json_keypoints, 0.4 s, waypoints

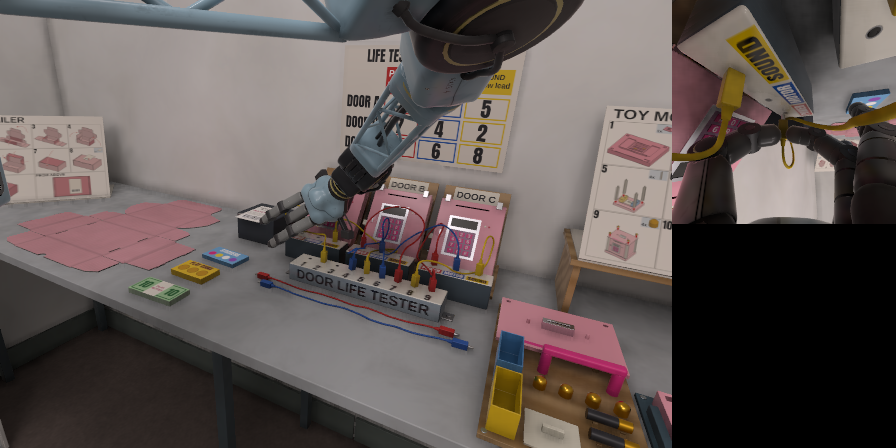R 550 676 82, -29 68 -68, -93 -37 2, 5, tips 0 -16 157, 30 94 177, 0 13 160, -30 93 177. Base. Camera 375 -188 402, 27 90 -34, 96 -27 5
{"arm": {"points": [584.4, 594.9, 163.4, 561.7, 681.0, 82.0, 538.3, 671.7, 82.5], "thumb": [0.0, -15.9, 157.1], "index": [30.3, 93.5, 177.0], "middle": [0.0, 12.6, 160.3], "ring": [-30.3, 93.3, 177.2]}, "base": [0.0, 0.0, 0.000]}

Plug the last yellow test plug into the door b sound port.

{"arm": {"points": [575.4, 591.3, 163.1, 550.4, 676.4, 81.7, 531.8, 669.0, 82.1], "thumb": [0.0, -8.8, 152.3], "index": [30.3, 92.6, 177.0], "middle": [0.0, 2.4, 155.0], "ring": [-30.3, 93.7, 177.0]}, "base": [-0.1, 0.1, 0.000]}
